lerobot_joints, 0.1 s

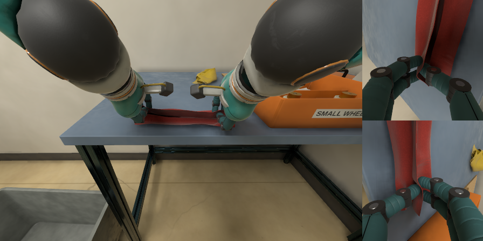R joints 83 48 -91 121 26 -81 105, 500 -100 39, 73 0 -68, 68 0 73, 0, tips 0 -12 144, 12 1 146, -12 2 147. L joints 111 39 -123 117 -149 64 -48, 515 98 37, 74 1 -68, -68 -2 -74, 0, tips 0 2 146, 12 -8 148, -12 -7 146. Torso joints 482. Base. Head 0 32. Camera 198 0 200, 85 0 -53, 0 -100 0
{"right_j1.pos": 82.7, "right_j2.pos": 47.8, "right_j3.pos": -90.9, "right_j4.pos": 121.1, "right_j5.pos": 25.6, "right_j6.pos": -80.7, "right_j7.pos": 105.3, "right_grip.pos": 0, "right_thumb_x.pos": 0.0, "right_thumb_y.pos": -11.9, "right_thumb_z.pos": 143.7, "right_index_x.pos": 11.5, "right_index_y.pos": 1.0, "right_index_z.pos": 146.4, "right_middle_x.pos": -11.5, "right_middle_y.pos": 1.8, "right_middle_z.pos": 146.6, "left_j1.pos": 110.7, "left_j2.pos": 38.7, "left_j3.pos": -123.2, "left_j4.pos": 117.4, "left_j5.pos": -148.6, "left_j6.pos": 64.2, "left_j7.pos": -47.6, "left_grip.pos": 0, "left_thumb_x.pos": 0.0, "left_thumb_y.pos": 2.4, "left_thumb_z.pos": 145.7, "left_index_x.pos": 11.5, "left_index_y.pos": -7.9, "left_index_z.pos": 147.7, "left_middle_x.pos": -11.5, "left_middle_y.pos": -7.1, "left_middle_z.pos": 146.2, "t1.pos": 482.5, "forward.pos": 0.0, "left.pos": 0.0, "turn_left.pos": 0.0, "pan.pos": -0.1, "tilt.pos": 32.1}

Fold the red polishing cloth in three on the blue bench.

{"right_j1.pos": 81.9, "right_j2.pos": 47.6, "right_j3.pos": -91.4, "right_j4.pos": 122.0, "right_j5.pos": 23.5, "right_j6.pos": -81.7, "right_j7.pos": 106.2, "right_grip.pos": 0, "right_thumb_x.pos": 0.0, "right_thumb_y.pos": -1.9, "right_thumb_z.pos": 138.7, "right_index_x.pos": 11.5, "right_index_y.pos": -10.3, "right_index_z.pos": 140.5, "right_middle_x.pos": -11.5, "right_middle_y.pos": -9.5, "right_middle_z.pos": 140.8, "left_j1.pos": 110.1, "left_j2.pos": 38.4, "left_j3.pos": -123.3, "left_j4.pos": 118.1, "left_j5.pos": -150.1, "left_j6.pos": 65.7, "left_j7.pos": -46.5, "left_grip.pos": 0, "left_thumb_x.pos": 0.0, "left_thumb_y.pos": -12.9, "left_thumb_z.pos": 137.2, "left_index_x.pos": 11.5, "left_index_y.pos": 7.7, "left_index_z.pos": 140.7, "left_middle_x.pos": -11.5, "left_middle_y.pos": 3.9, "left_middle_z.pos": 141.4, "t1.pos": 482.5, "forward.pos": 0.2, "left.pos": 0.0, "turn_left.pos": 0.0, "pan.pos": 0.1, "tilt.pos": 32.1}
